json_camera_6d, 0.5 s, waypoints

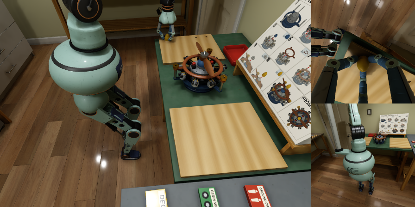R 69 -391 1040, 3 67 74, 100 -6 1, 30, tips 0 -22 147, 20 11 146, -21 12 146. Base. Camera 1342, -4 -67 -74
{"arm": {"position": [0.069, -0.391, 1.040], "rotation": [-0.054, -0.739, 0.672, 0.998, -0.062, 0.011], "gripper": 0.030, "thumb": [0.000, -0.022, 0.147], "index": [0.020, 0.011, 0.146], "middle": [-0.021, 0.012, 0.146]}, "base": [0.000, 0.000, 0.000]}

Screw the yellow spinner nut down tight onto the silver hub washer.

{"arm": {"position": [0.069, -0.392, 1.040], "rotation": [-0.054, -0.739, 0.671, 0.998, -0.063, 0.011], "gripper": 0.010, "thumb": [0.000, -0.002, 0.137], "index": [-0.004, -0.002, 0.132], "middle": [0.003, -0.002, 0.132]}, "base": [0.000, 0.000, 0.000]}
